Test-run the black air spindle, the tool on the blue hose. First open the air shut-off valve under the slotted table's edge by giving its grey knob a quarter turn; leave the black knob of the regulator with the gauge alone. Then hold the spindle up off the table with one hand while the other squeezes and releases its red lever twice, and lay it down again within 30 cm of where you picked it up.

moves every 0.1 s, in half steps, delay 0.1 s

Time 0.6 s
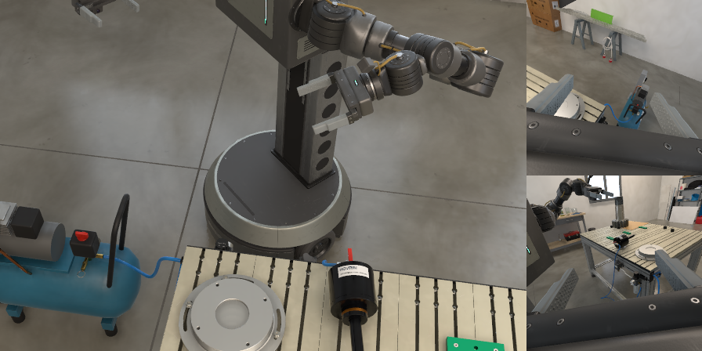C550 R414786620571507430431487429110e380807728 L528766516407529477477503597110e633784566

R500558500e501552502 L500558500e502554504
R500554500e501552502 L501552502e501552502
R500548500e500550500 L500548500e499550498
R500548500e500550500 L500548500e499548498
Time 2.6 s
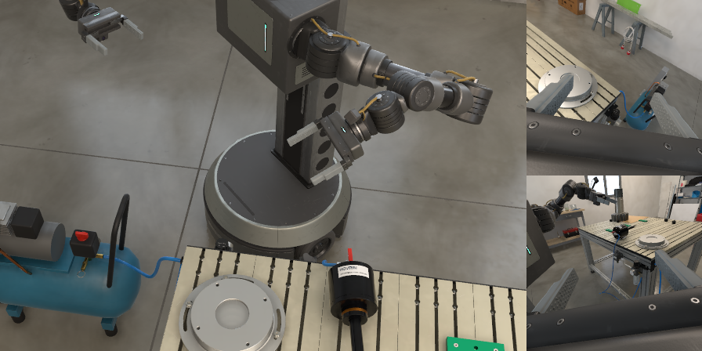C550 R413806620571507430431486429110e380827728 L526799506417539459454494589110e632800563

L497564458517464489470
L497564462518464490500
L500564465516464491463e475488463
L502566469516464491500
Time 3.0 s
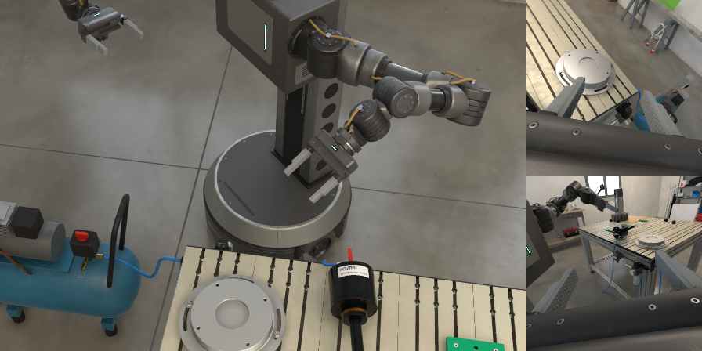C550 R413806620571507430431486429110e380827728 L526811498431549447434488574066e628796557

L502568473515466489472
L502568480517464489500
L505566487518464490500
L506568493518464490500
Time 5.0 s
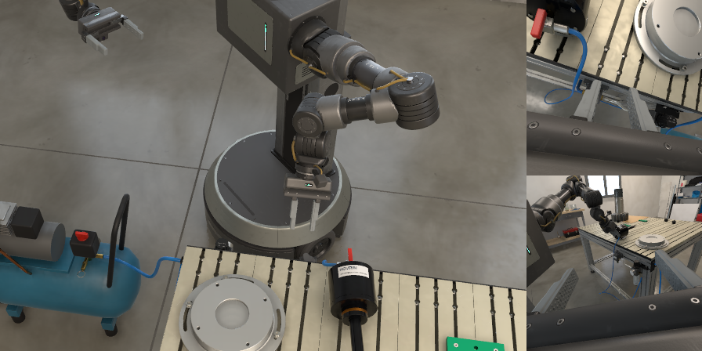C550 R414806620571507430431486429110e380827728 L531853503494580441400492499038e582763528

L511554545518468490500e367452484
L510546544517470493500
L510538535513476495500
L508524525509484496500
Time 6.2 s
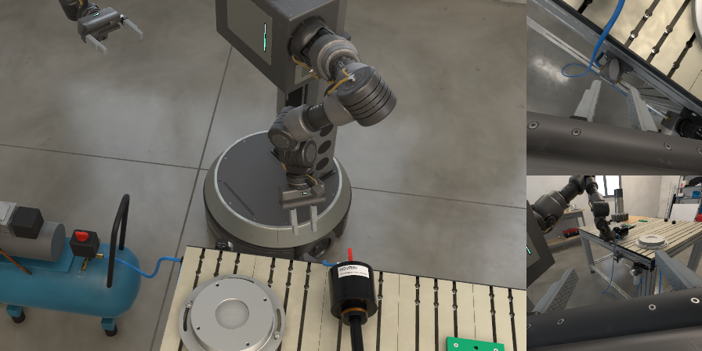C550 R413806620571507430431487429110e380827728 L534869508510588453403498476038e565763523

L512552462505502507500
L505542472
L504534479
L503532481501500502500
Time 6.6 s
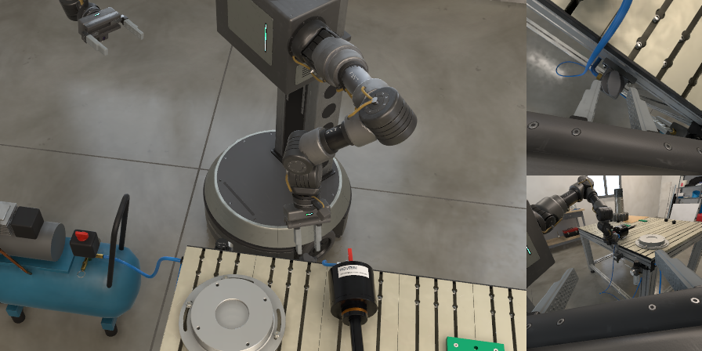C550 R413806620571507430431486429110e380827728 L536878502507589455403496477038e574773521

L503530481
L503528486
L501518491
hold
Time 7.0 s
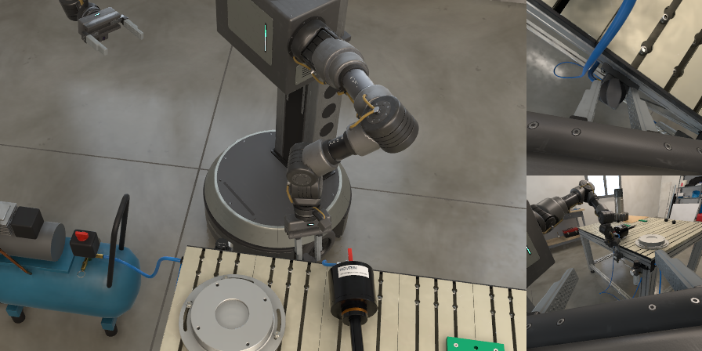C550 R414806620571507430431486429110e380827728 L537884499506590456403496477038e575778520

hold
L501500502500502500462
hold
L500500500500500500500
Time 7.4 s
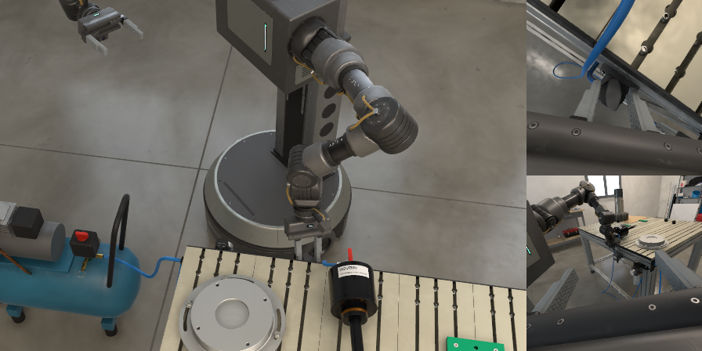C550 R413806620571507430431486429110e380827728 L536884499506589456403495478037e575778520

hold
hold
hold
L500498500500498500500
L500498500501486502500
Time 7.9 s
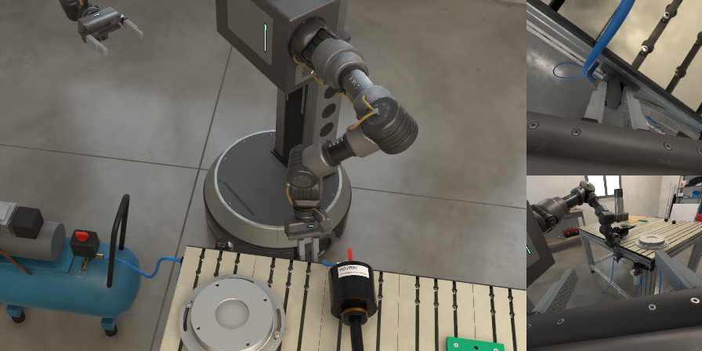C550 R413806620571507430431486429110e380827728 L536884499506589456403495477022e575778520

L500498500502470504500
L500498500500462504500
L500500500500458506500
L500500500499460507500
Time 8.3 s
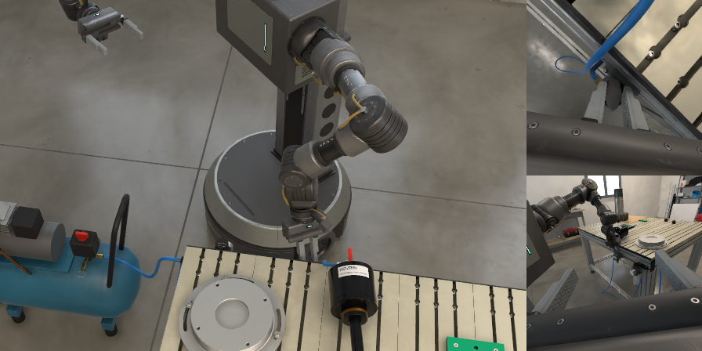C550 R413806620571507430431487429110e380827728 L537884499514590459410495457022e566775519

L500500500499458507500
L500500500499460509500
L500500500499458509500
L500500500499460509500
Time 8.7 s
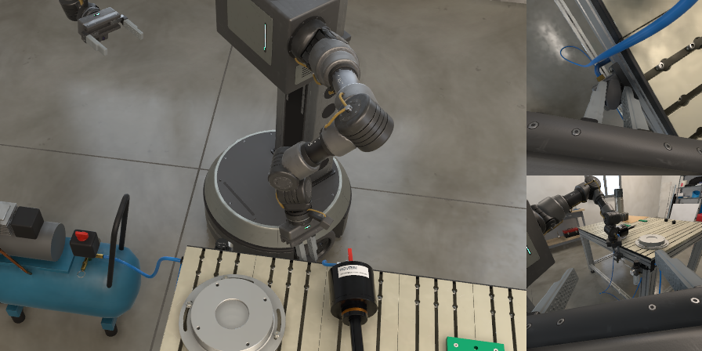C550 R413806620571507430431486429110e380827728 L537884499522591464425493434023e560774518

L500500500497458508500
L498500501498460510500
L497500499498460510500
L497500499501460513500
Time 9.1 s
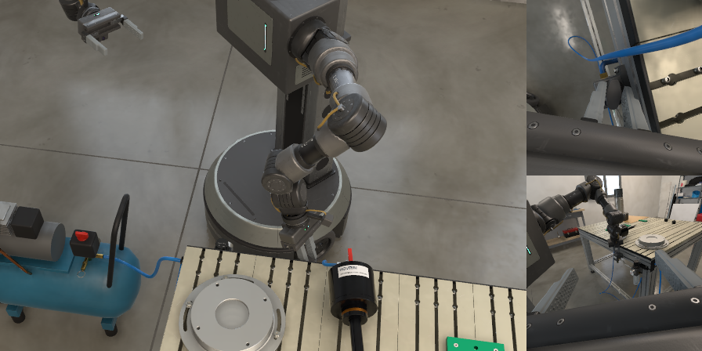C550 R413806620571507430431486429110e380827728 L537884499528592472446491417023e556774518

L497500499503460516500
L497500499501460519500
L497502499500462520500
L497502499500462520500
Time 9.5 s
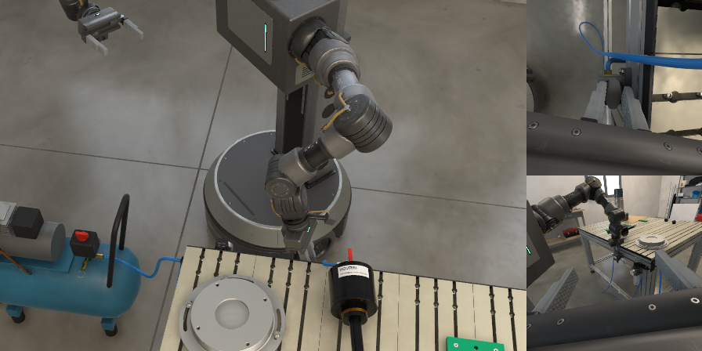C550 R414806620571507430431486429110e380827728 L537884500526595482470490405023e561775518

L497502499500462520500
L497502499499460522500
L497502497498460525500
L497502497498462525500
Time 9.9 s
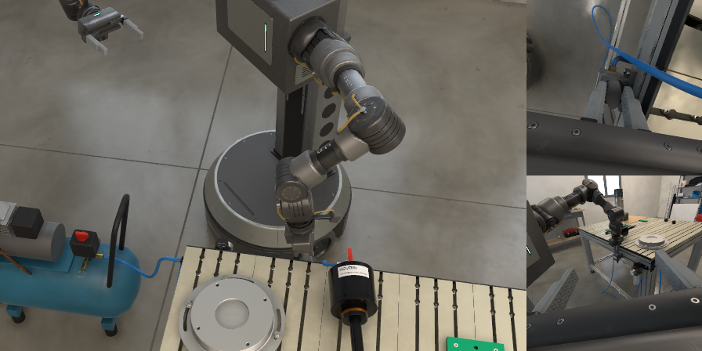C550 R413806620571507430431486429110e380827728 L537884500518598489497490401023e571778519

L497502497496462526500
L497502497494462526500
L497502497493462525500
L498500496494476516500
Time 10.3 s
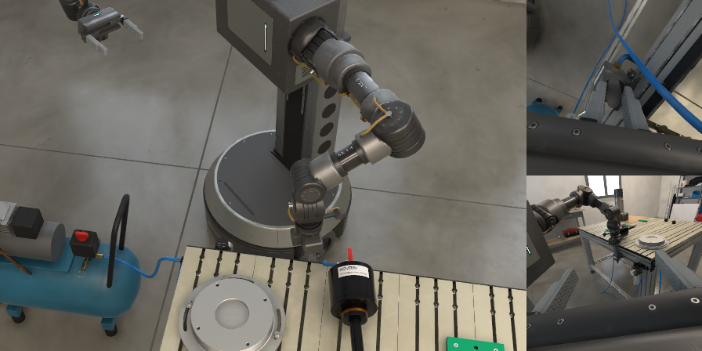C550 R414806620571507430431486429110e380827728 L537885500504599491523490403023e584784522

L498500494497488508500
hold
hold
L498500494
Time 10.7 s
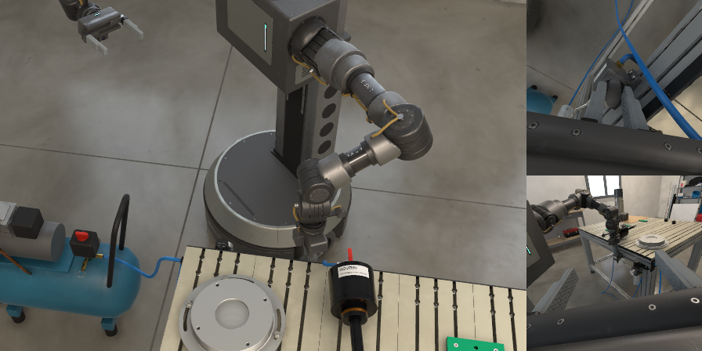C550 R414806620571507430431486429110e380827728 L537885500502600491527491404023e586786522

L500500500500500500500
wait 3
L500500500500500500510
L500500500500500500508
hold
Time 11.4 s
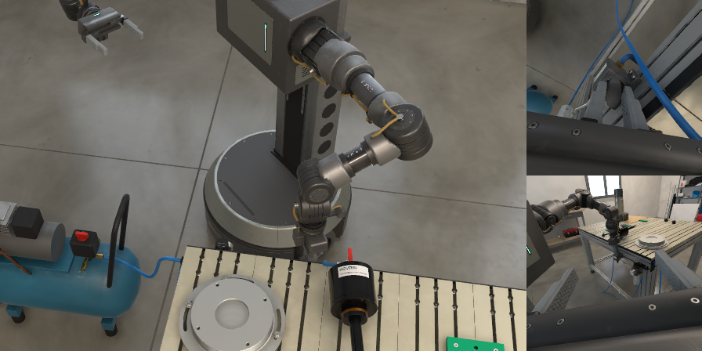C550 R413806620571507430431486429110e380827728 L537885500502600491528491404027e586786522

hold
L500490500498500501500
L498460501496502500500
L498428505e514470513
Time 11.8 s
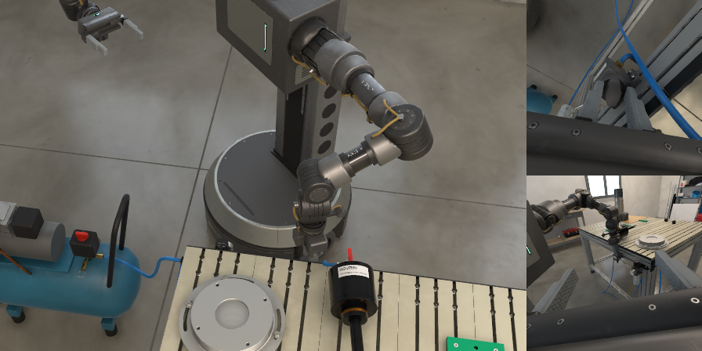C550 R413806620571507430431487429110e380827728 L537882500502599490527490404031e588786523

L497400508497504499500e509434520
L504392505497510499500e504404531
L517398484494522500500e513402540
L529416462489530500500e529432542
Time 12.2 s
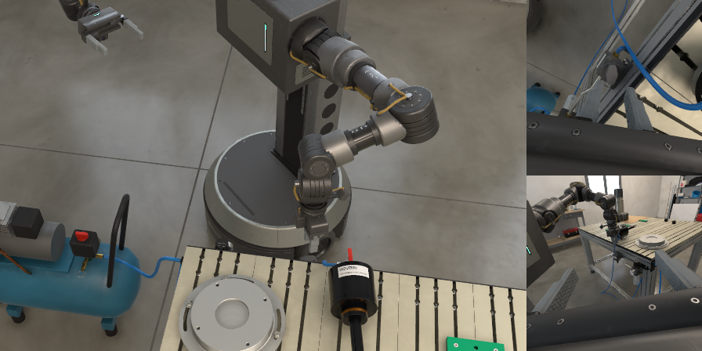C550 R413806620571507430431487429110e380827728 L538863500501599487520487403031e590771528

L535438448487536501500e536468535
L535454444487538501500
L532462443487540501500
L531464446487540501518
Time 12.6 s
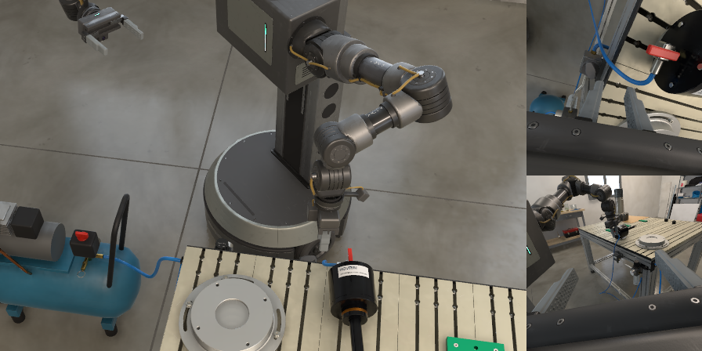C550 R414806620571507430431486429110e380827728 L544853490496598479496479402031e597767535

L531466450487538501500
L530468453486538502540
L530470453486540502534
L530472457486540502540
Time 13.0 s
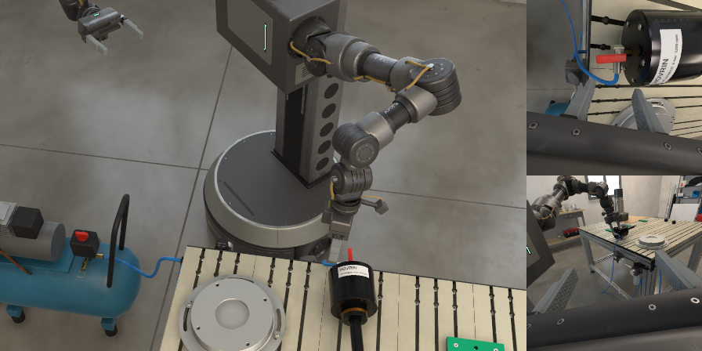C550 R413806620571507430431486429110e380827728 L550847481488596473472471409066e603766539

L527474460486538502529
L526476463486538502529
L525478466488538503500
L525480468488540503500
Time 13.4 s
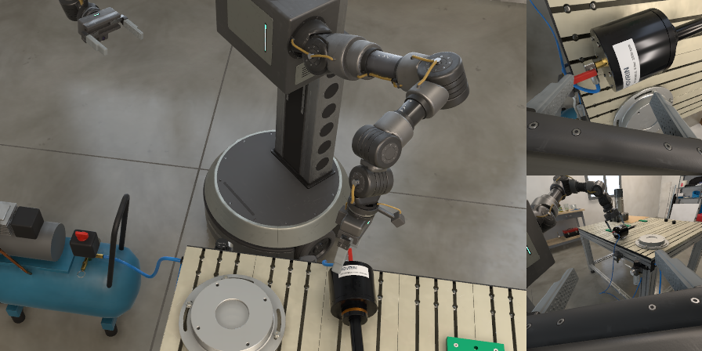C550 R413806620571507430431486429110e380827728 L555842474480593469450463422110e607765543

L525482472487540501500
L524484475486538502500
L524486479486538502500
L524490479486538504500
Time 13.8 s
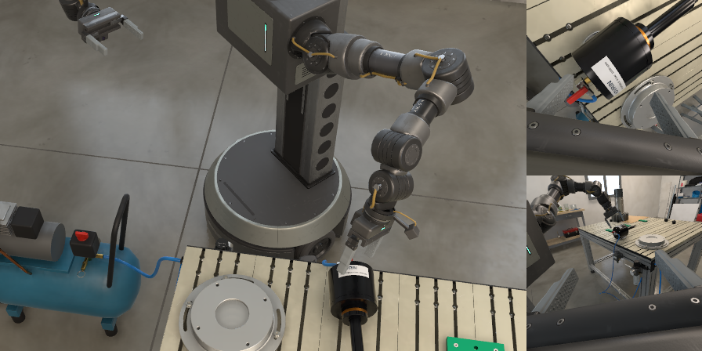C550 R413806620571507430431486429110e380827728 L560839468470590468433456441110e610765546

L523494484487538501500
L522496486487538501500
L523496488487540501500
L524498490486540504500
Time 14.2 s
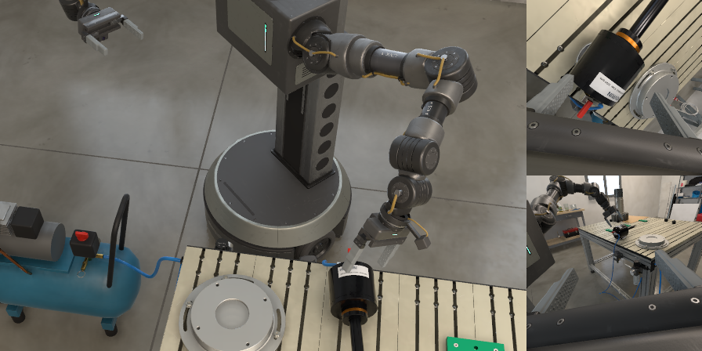C550 R413806620571507430431486429110e380827728 L564838466461587469421451464110e611765547

L525500492486538504500
L523502492486538504500
L521502493487536501500
L520502496489534500500
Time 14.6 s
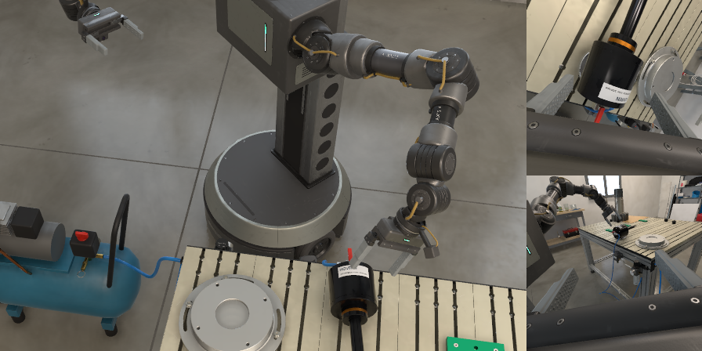C550 R414806620571507430431486429110e380827728 L569838464452583473415448490110e612767547

L516500497492526501500
L511500500494516502500
L504500500496508502500
hold
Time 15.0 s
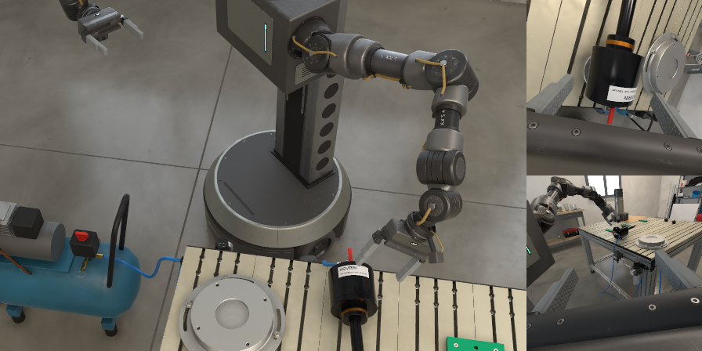C550 R414806620571507430431486429110e380827728 L571838464448582476415447503110e612767547

L500500500
hold
hold
L490514498502498499500
L477532492502496499500
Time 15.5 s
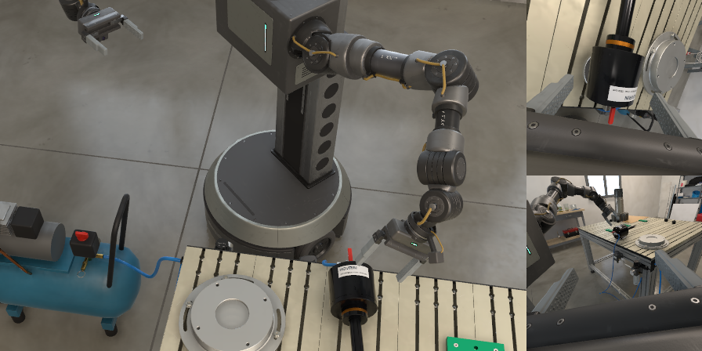C550 R414806620571507430431486429110e380827728 L571839464448582476415447503110e612768547

L465550489502494499500
L460556487500494500500
L465550489
L472540490500496500500
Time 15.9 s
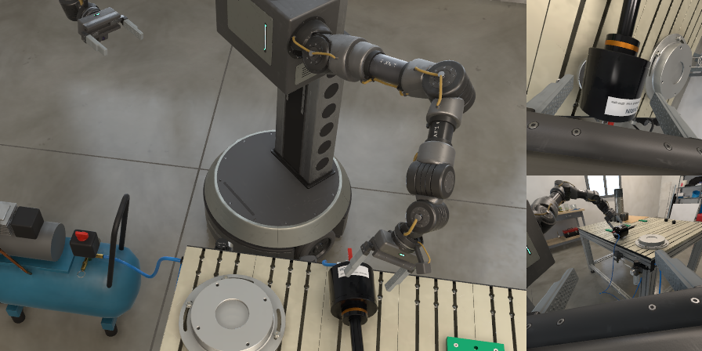C550 R413806620571507430431487429110e380827728 L564849461449582475415447500110e610774542

L477532492
L480530493
L482528493
L483528490
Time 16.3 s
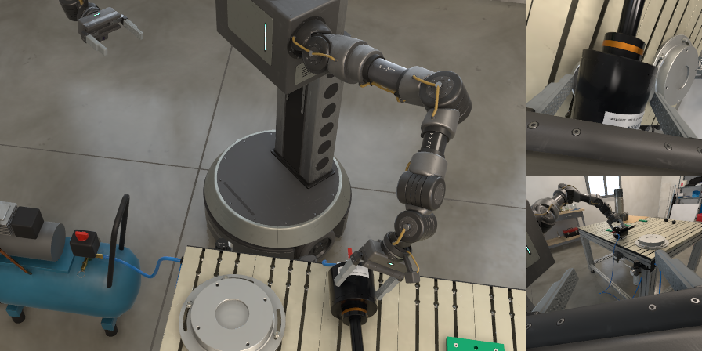C550 R413806620571507430431486429110e380827728 L560855460449582474415447499110e609778539

L483528490
L485526491
L490518496
hold
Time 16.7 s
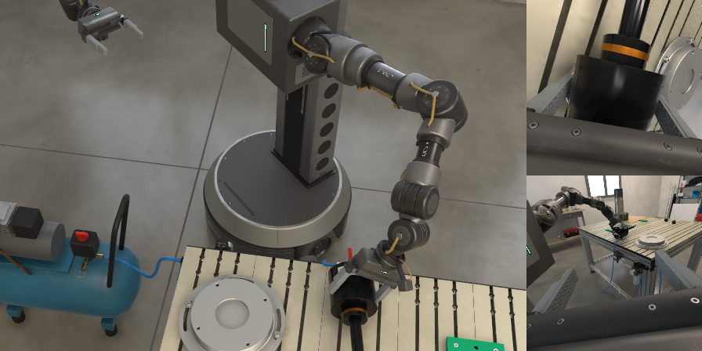C550 R413806620571507430431487429110e380827728 L557860458449582475415447498110e607781536

hold
L498498501500500500460
L500500500500500500460
L500500500500500500460
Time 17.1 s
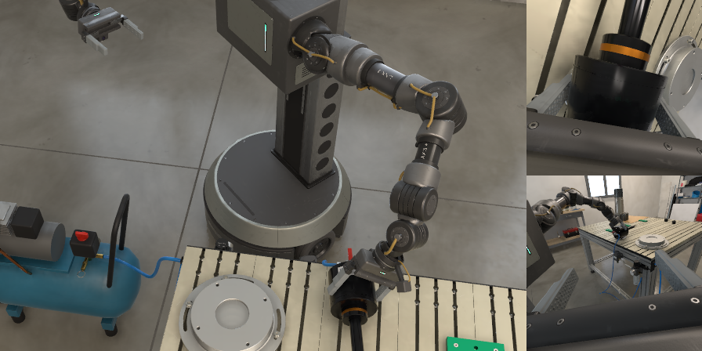C550 R413806620571507430431486429110e380827728 L557860458449582474415447499106e607781536

L500500500500500500490
L500500500500500500490
L500500500500500500490
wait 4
L504496500499500507500
L508494499500500515500
L514488498500498526500
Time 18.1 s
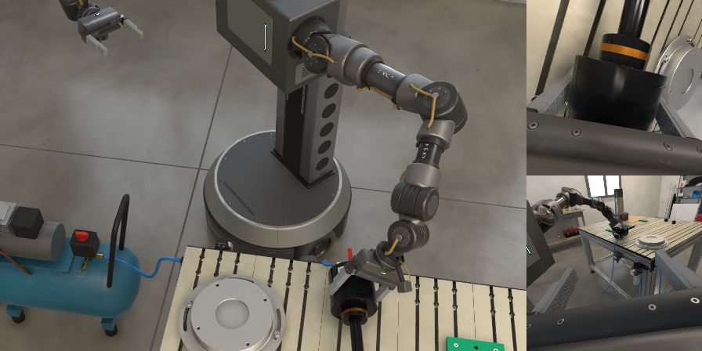C550 R413806620571507430431487429110e380827728 L557859458446580474417444499106e608782537

L519484499500498535500
L523482499498498542500
L526484500497500545500
L528486499499500544500
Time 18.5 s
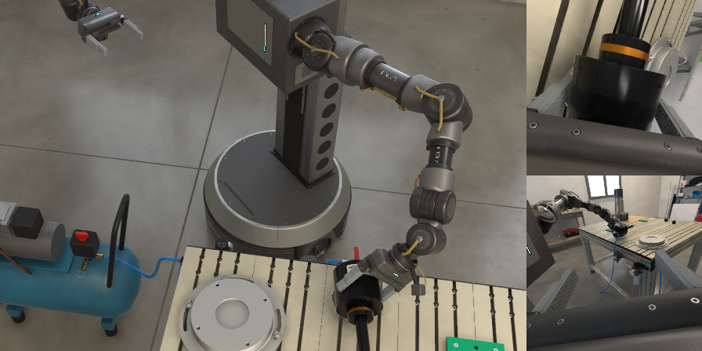C550 R413806620571507430431486429110e380827728 L561856458428565474433426498106e614787541

L529488501498500542500
L529490501498498542500
L529492501497500540500
L527494502498500536500
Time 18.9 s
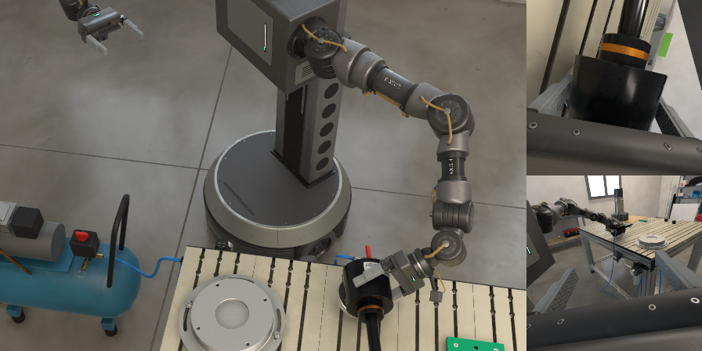C550 R413806620571507430431486429110e380827728 L566854458413541473458409498106e618800544

L524496501498500531500
R503502497500500500496 L520494500498500527500
R510502487500500504500 L512484502499500524500
R521504472498500510487 L503468501499500522500
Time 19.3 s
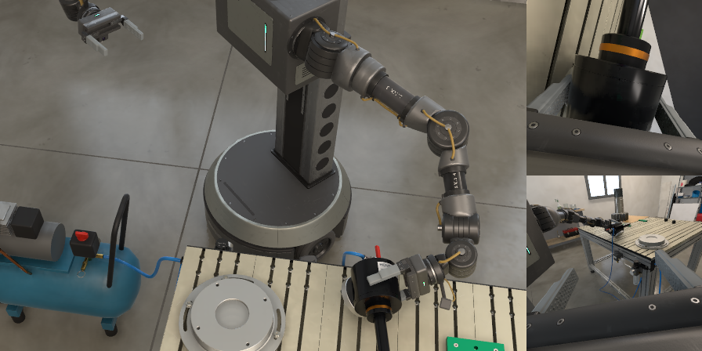C550 R414806619571508430431486429106e380827727 L570854458406523473476403498106e619814545

R532508458497502514500 L499444503497500523500
R540510451495502515492 L488420507495500524500
R541510448496502517500 L471404519495500524500
R543510447496502517491 L446414532495500519500
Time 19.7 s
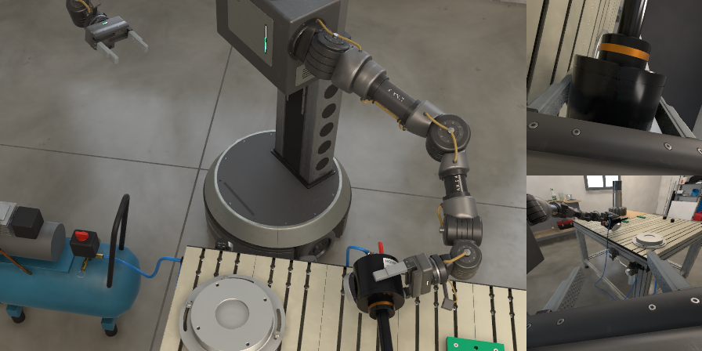C550 R421808608569513429432478430089e379826718 L568844458404511473489401498106e621815548

R543512443497504519500 L424438541
R543512443495504519491 L410462549497500508500
R543512443495502519500 L403472554e519476518
R545510442497502519492 L400472557498500505500
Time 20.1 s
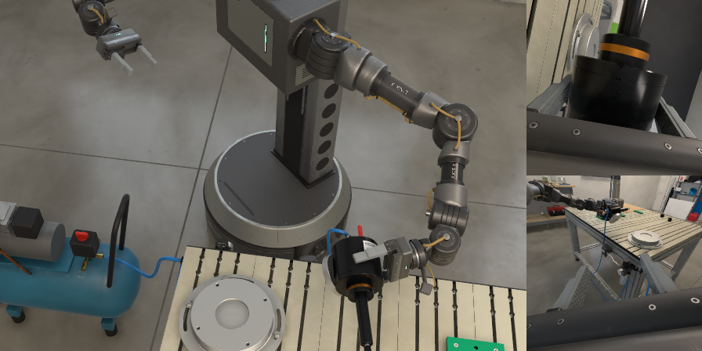C550 R430811596566520428435468431071e379824705 L552838465404507472493400498106e625811553

R543510443497502519500 L400472557498500505500
R545510442497504519493 L399472558
R543510443497504519500 L400472555496500506500
R545510442497502519500 L398474556495500504500
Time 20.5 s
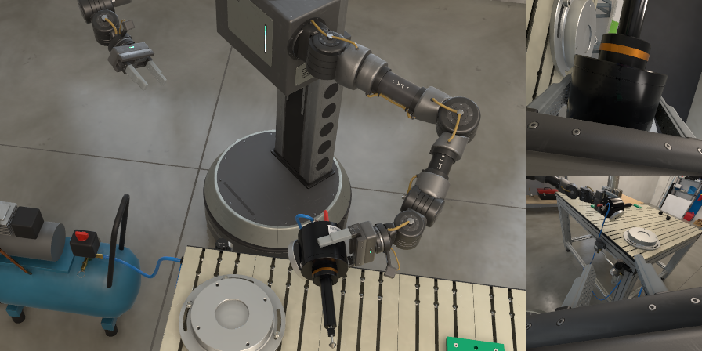C550 R439813584562527426438459433056e380821690 L533837475405507471493400498106e625807553

R543508443494502518500 L400472555497498503500
R544508445494502518500 L398472556e485504480
R544508445495504519500 L400472555e480506474
R543508443497504519500 L400472555496500506500e473506466
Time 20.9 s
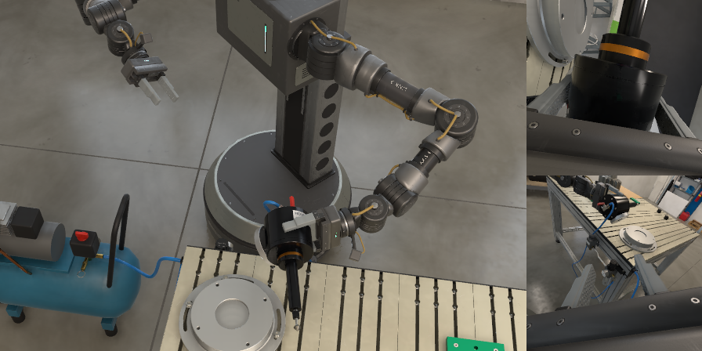C550 R447815572558532425443450435056e384818677 L513835484405508469492400498106e622807549

R545510442497502519500 L400472555e463504459
R545508442497502519500 L398472556
R545508442495502519500 L398470556497500508500
R543508443494504518500 L400472555
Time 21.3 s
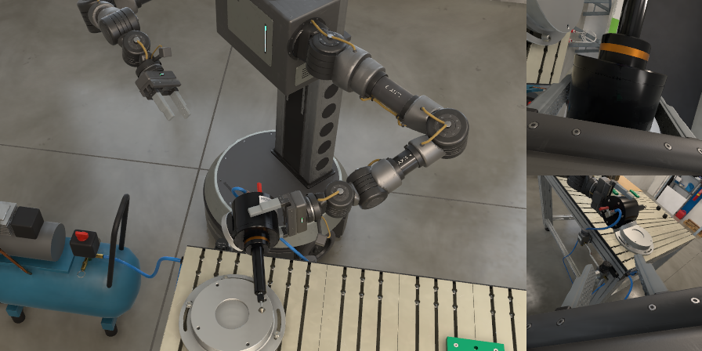C550 R456817559553538424449442436056e390813663 L494834493406508468492400498106e615807540

R543508443496504517500 L400472555498500505500
R543506447496502517500 L403474554498500505500
R537504454498502516500 L413472550
R531504465497502512500 L428472541
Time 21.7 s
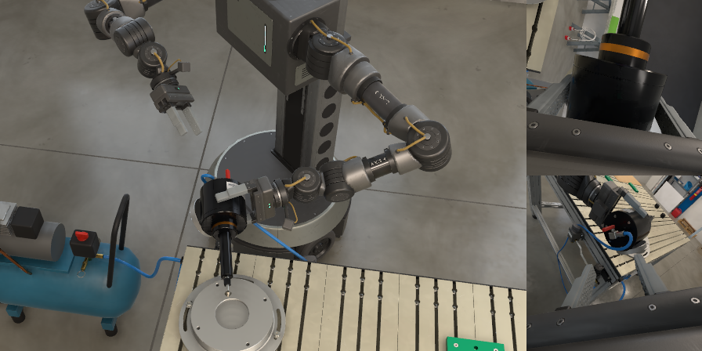C550 R464819548547542422455436438056e398809652 L476833502406508466493400498106e601806529

R522500475498502510500 L448474531
R514500487 L470476521
R507496497 L486480513
R505498502499500503500
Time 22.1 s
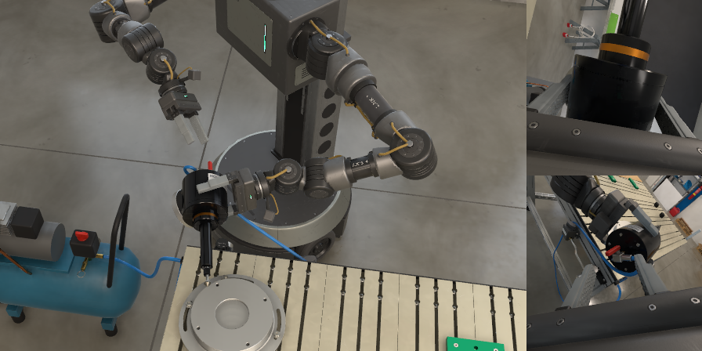C550 R467820544545543422457434439056e401807648 L469832506406507467493400498106e594806525

R502496506
hold
L502482504496498506500
hold
